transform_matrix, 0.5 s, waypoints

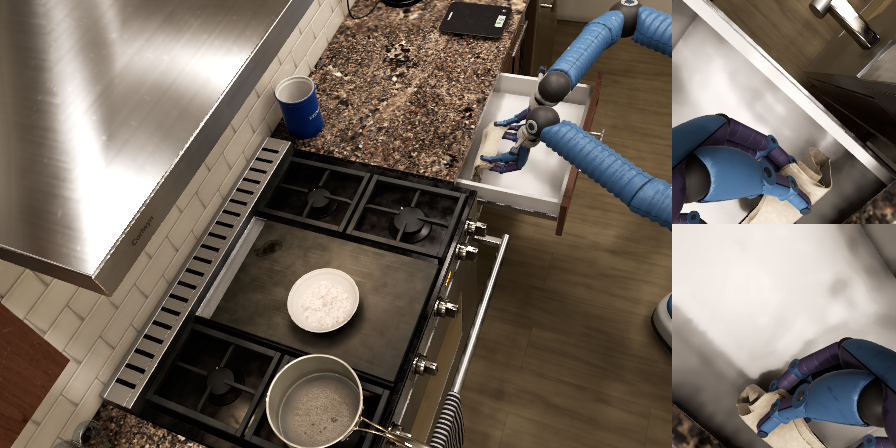R 664 -635 879, 67 -58 -45, -32 32 -89, 0, tips 15 33 144, 24 49 142, 6 49 144, -11 44 138. L 768 -533 878, 60 -66 -45, 32 -32 89, 2, tips 14 -33 144, 23 -51 142, 6 -48 143, -10 -44 138. Camera 1418 565 2310, -9 -61 -79, -92 36 -17
right matrix: -0.665 -0.319 0.675 0.664 -0.746 0.321 -0.583 -0.635 -0.031 -0.892 -0.452 0.879; gripper: 0.000; thumb: 0.015 0.033 0.144; index: 0.024 0.049 0.142; middle: 0.006 0.049 0.144; ring: -0.011 0.044 0.138
left matrix: 0.731 0.320 0.603 0.768 0.682 -0.319 -0.658 -0.533 -0.018 0.892 -0.452 0.878; gripper: 0.002; thumb: 0.014 -0.033 0.144; index: 0.023 -0.051 0.142; middle: 0.006 -0.048 0.143; ring: -0.010 -0.044 0.138

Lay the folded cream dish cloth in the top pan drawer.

right matrix: -0.668 -0.467 0.579 0.612 -0.742 0.468 -0.479 -0.582 -0.047 -0.750 -0.660 0.833; thumb: 0.017 0.060 0.140; index: 0.020 0.036 0.136; middle: 0.005 0.039 0.138; ring: -0.011 0.042 0.137
left matrix: 0.727 0.467 0.503 0.715 0.686 -0.466 -0.559 -0.480 -0.027 0.751 -0.660 0.831; gripper: 0.000; thumb: 0.017 -0.059 0.140; index: 0.020 -0.037 0.136; middle: 0.006 -0.039 0.139; ring: -0.010 -0.043 0.138
